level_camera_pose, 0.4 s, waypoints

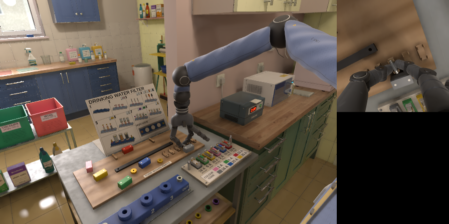R 52 574 872, 0 100 0, 99 0 17, 60, tips 0 -11 176, 15 13 177, -15 129 153. Base. Camera 596, -1 41 91, 100 4 0
R513643468500600500599500517060t500500500i500500500m500500500 B500500500

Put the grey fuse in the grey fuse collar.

R513636467500600500599500517045t500501499i500494498
